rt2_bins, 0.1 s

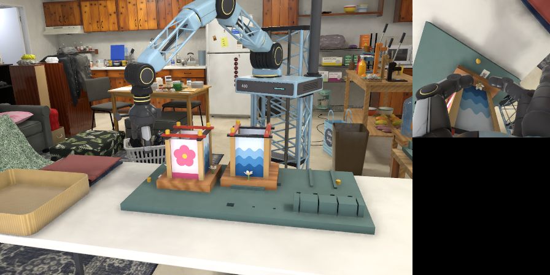R 879 -3 154, -5 -6 -100, -53 -84 7, 28, tips 0 -27 158, 30 124 157, 0 24 160, -30 120 161. Base. Camera 1642 988 542, -71 -64 -27, -66 75 -3

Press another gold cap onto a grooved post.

0 127 128 112 128 128 129 207 128 128 128 128 128 128 128 128 128 128 127 129 128 128 128
